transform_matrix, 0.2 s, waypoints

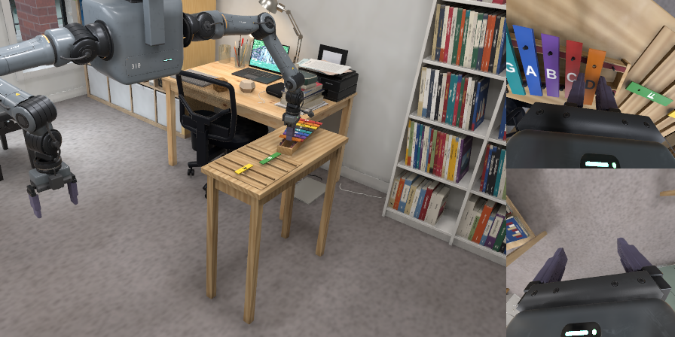R 333 -506 1055, 0 0 -100, 0 100 0, 94. L 193 693 870, 0 0 -100, 37 -93 0, 24. Base. Camera 1458 -890 1808, -60 63 -49, 70 71 6
right matrix: -1.000 0.000 0.000 0.333 0.000 1.000 0.000 -0.506 0.000 0.000 -1.000 1.055; gripper: 0.094
left matrix: 0.928 0.372 0.000 0.193 0.372 -0.928 -0.002 0.693 -0.001 0.001 -1.000 0.870; gripper: 0.024
base: 0.000 0.000 0.000

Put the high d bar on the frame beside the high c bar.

right matrix: -1.000 0.000 0.000 0.333 0.000 1.000 0.000 -0.506 0.000 0.000 -1.000 1.056
left matrix: 0.928 0.371 -0.001 0.193 0.371 -0.928 -0.002 0.693 -0.001 0.001 -1.000 0.866; gripper: 0.014
